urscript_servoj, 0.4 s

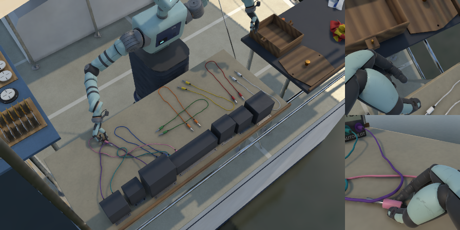R joints -17 54 36 97 -147 48 -115, 406 -670 11, 68 19 -71, 26 -96 0, 4, tips 13 27 104, 13 51 105, 5 37 57. L joints 101 130 -83 124 -90 65 -75, 438 417 221, 56 -66 -50, -18 -68 71, 18, tips 13 -18 104, 13 -61 105, 5 -36 62. Torso joints 171. Base. Camera 1360 -852 1628, -45 31 -84, 61 79 -3
servoj([-0.3023, 0.9466, 0.6362, 1.6860, -2.5604, 0.8456, -2.0099]) # right
rq_move(243) # right
set_thumb([0.013, 0.027, 0.104]) # right
set_index([0.013, 0.051, 0.105]) # right
set_middle([0.005, 0.037, 0.057]) # right
servoj([1.7560, 2.2688, -1.4569, 2.1627, -1.5771, 1.1268, -1.3144]) # left
rq_move(199) # left
set_thumb([0.013, -0.018, 0.104]) # left
set_index([0.013, -0.061, 0.105]) # left
set_middle([0.005, -0.036, 0.062]) # left
set_torso([0.171])
set_base([0.000, 0.000, 0.0000])

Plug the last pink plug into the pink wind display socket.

servoj([-0.3529, 1.0141, 0.7045, 1.7357, -2.5289, 0.9164, -1.9898]) # right
rq_move(255) # right
set_thumb([0.013, 0.030, 0.103]) # right
set_index([0.013, 0.048, 0.104]) # right
set_middle([0.005, -0.036, 0.063]) # left
